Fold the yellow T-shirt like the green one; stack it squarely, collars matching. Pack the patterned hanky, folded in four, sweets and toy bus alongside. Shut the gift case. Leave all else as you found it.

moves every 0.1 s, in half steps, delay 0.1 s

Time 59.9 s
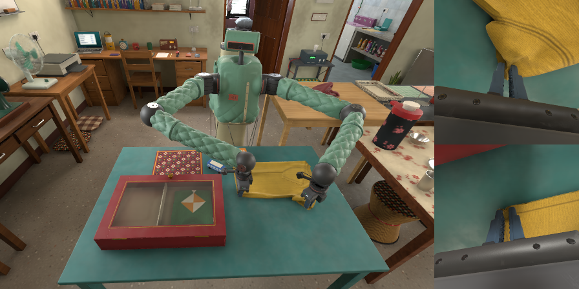C539 R537702404500600500495500600005e429629468 L615702389501600500588499548005e689635491

R498500507500500500497 L499500503500500500497
hold
R499500504
R500500506
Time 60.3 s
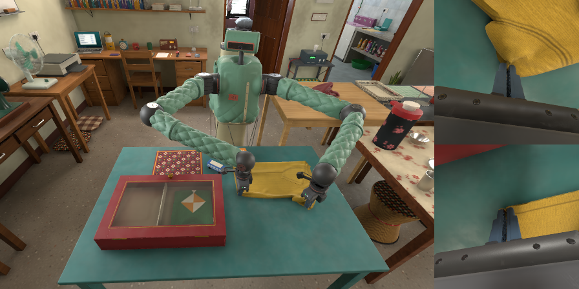C539 R537702404500600500495500600004e428629468 L615702389500600500588500548004e689635491

R498500507
hold
hold
hold
R499490503497500499500 L503476501497490499500
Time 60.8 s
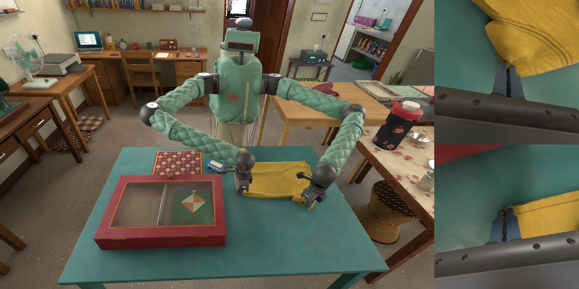C539 R537702405500600500495500600004e428629468 L615702389500600500588500548004e689635491

R497482505494500500500 L507454502495480497500
R497476505491500499500 L508442506492474496500e501476504
R498476507491500499500 L508446512492476496500
R499480509491500499500 L506448517492476496500
